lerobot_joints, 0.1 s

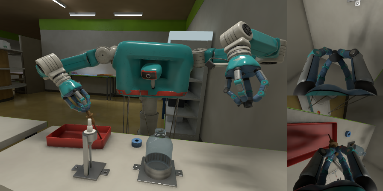R joints -4 72 1 128 103 -73 -7, 304 -308 142, 6 61 -79, 76 49 43, 5, tips 0 -7 124, 9 0 123, 0 12 124, -9 0 124. L joints 79 59 -64 113 -113 79 -75, 525 188 244, 50 -9 -86, -74 -56 -38, 23, tips 0 18 123, 18 0 122, 0 -19 122, -18 0 122. Torso joints 441. Base. Camera 863 -124 309, -98 9 -19, 8 100 5
{"right_j1.pos": -3.5, "right_j2.pos": 71.8, "right_j3.pos": 0.9, "right_j4.pos": 127.9, "right_j5.pos": 102.5, "right_j6.pos": -73.4, "right_j7.pos": -7.2, "right_grip.pos": 4, "right_thumb_x.pos": 0.0, "right_thumb_y.pos": -6.5, "right_thumb_z.pos": 123.6, "right_index_x.pos": 9.3, "right_index_y.pos": 0.0, "right_index_z.pos": 122.7, "right_middle_x.pos": 0.0, "right_middle_y.pos": 11.9, "right_middle_z.pos": 123.8, "right_ring_x.pos": -8.6, "right_ring_y.pos": 0.0, "right_ring_z.pos": 123.8, "left_j1.pos": 78.7, "left_j2.pos": 58.9, "left_j3.pos": -63.9, "left_j4.pos": 113.2, "left_j5.pos": -113.1, "left_j6.pos": 78.6, "left_j7.pos": -75.0, "left_grip.pos": 18, "left_thumb_x.pos": 0.0, "left_thumb_y.pos": 17.6, "left_thumb_z.pos": 122.9, "left_index_x.pos": 18.2, "left_index_y.pos": 0.0, "left_index_z.pos": 122.3, "left_middle_x.pos": 0.0, "left_middle_y.pos": -19.1, "left_middle_z.pos": 122.3, "left_ring_x.pos": -18.5, "left_ring_y.pos": 0.0, "left_ring_z.pos": 122.1, "t1.pos": 440.7, "forward.pos": 0.0, "left.pos": 0.0, "turn_left.pos": 0.0}

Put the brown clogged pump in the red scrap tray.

{"right_j1.pos": -8.9, "right_j2.pos": 70.8, "right_j3.pos": 2.9, "right_j4.pos": 123.1, "right_j5.pos": 102.6, "right_j6.pos": -73.8, "right_j7.pos": -15.6, "right_grip.pos": 0, "right_thumb_x.pos": 0.0, "right_thumb_y.pos": 2.8, "right_thumb_z.pos": 118.5, "right_index_x.pos": -4.0, "right_index_y.pos": 2.0, "right_index_z.pos": 114.6, "right_middle_x.pos": 0.0, "right_middle_y.pos": -6.1, "right_middle_z.pos": 113.8, "right_ring_x.pos": 4.6, "right_ring_y.pos": 2.0, "right_ring_z.pos": 116.3, "left_j1.pos": 78.7, "left_j2.pos": 58.9, "left_j3.pos": -64.0, "left_j4.pos": 113.1, "left_j5.pos": -113.1, "left_j6.pos": 78.5, "left_j7.pos": -75.0, "left_grip.pos": 6, "left_thumb_x.pos": 1.0, "left_thumb_y.pos": 4.4, "left_thumb_z.pos": 116.7, "left_index_x.pos": -3.7, "left_index_y.pos": -4.0, "left_index_z.pos": 110.3, "left_middle_x.pos": 3.0, "left_middle_y.pos": 3.8, "left_middle_z.pos": 109.3, "left_ring_x.pos": 1.5, "left_ring_y.pos": -4.0, "left_ring_z.pos": 110.4, "t1.pos": 440.7, "forward.pos": 0.0, "left.pos": 0.0, "turn_left.pos": 0.0}
